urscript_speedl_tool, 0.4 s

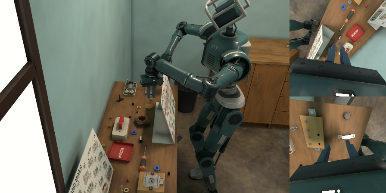R 162 1198 1921, -1 100 3, 98 0 21, 50. L 50 904 1331, 0 100 1, -97 0 -26, 16. Base. Camera 1275, 1 56 83, 100 -2 0

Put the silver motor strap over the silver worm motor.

speedl(in_tool([-0.005, 0.080, 0.082, -0.01, -0.05, 0.29]), a=5) # right
rq_move(140) # right
speedl(in_tool([0.000, 0.000, 0.000, 0.00, 0.00, 0.00]), a=5) # left
rq_move(217) # left
set_base([0.000, 0.000, 0.000])
